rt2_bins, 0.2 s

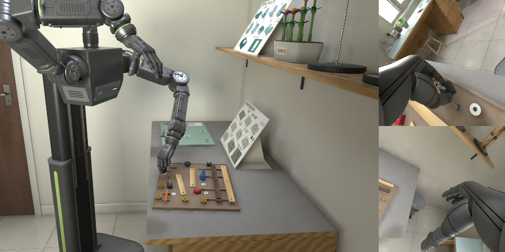R 453 -307 529, 0 0 -100, 100 0 0, 81, tips 13 -10 103, 18 89 104, 3 90 105, -11 90 102, -24 88 86. L 387 6 57, 0 0 -100, 18 98 0, 10, tips 13 -24 104, 13 -56 105, 5 -37 56, -8 -34 51, -18 -33 46. Base. Camera 856 -1144 657, -28 91 -30, 95 30 3

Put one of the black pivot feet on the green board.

0 128 128 128 128 128 128 0 128 128 128 128 128 128 128 128 128 128 128 128 128 128 128 128 128 130 128 128 128 255 128 128 128 128 128 128 128 128 127 128 128 126 128 128 127 128 128 128
